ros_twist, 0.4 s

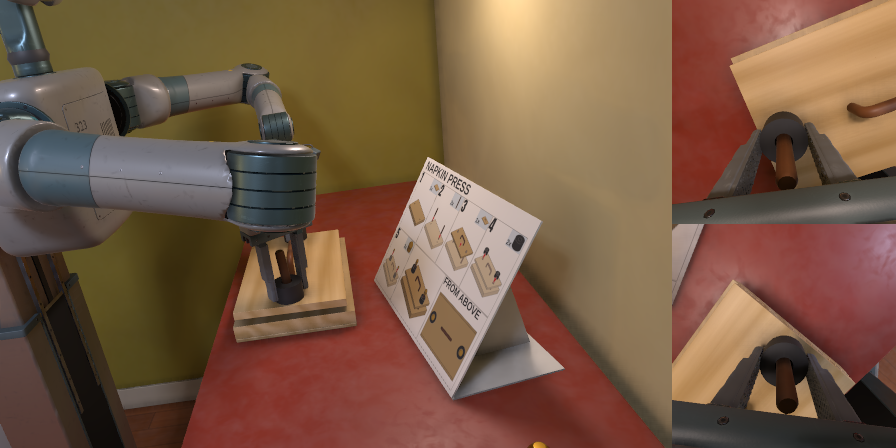R 428 -46 88, -1 0 -100, -85 -53 1, 57. L 428 254 87, 0 -1 -100, -21 -98 1, 57. Base. Camera 557 -965 565, -2 93 -36, 99 -3 -14

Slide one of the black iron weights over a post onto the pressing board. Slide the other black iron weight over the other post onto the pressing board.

right_twist: {linear: {x: 0.000, y: 0.000, z: -0.006}, angular: {x: 0.00, y: 0.00, z: 0.00}}
right_gripper: {position: 0.047}
left_twist: {linear: {x: 0.000, y: -0.001, z: -0.009}, angular: {x: 0.00, y: 0.00, z: 0.00}}
left_gripper: {position: 0.047}
cmd_vel: {linear: {x: 0.000, y: 0.000}, angular: {z: 0.000}}
